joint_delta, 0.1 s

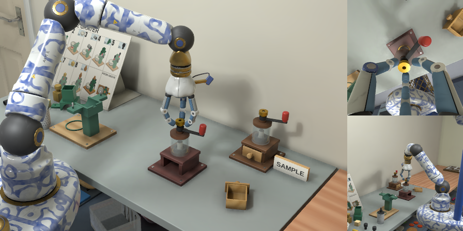R joints -5 39 -71 97 38 73 95, 386 -318 1034, 0 -1 -100, -98 -19 1, 34, tips 0 -25 147, 22 13 147, -21 14 147. Torso joints 538. Base. Camera -768 -728 1708, 82 31 -47, 35 -94 0

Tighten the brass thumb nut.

R526458562502449471279501t500499500i500500500m499499500 B500500500
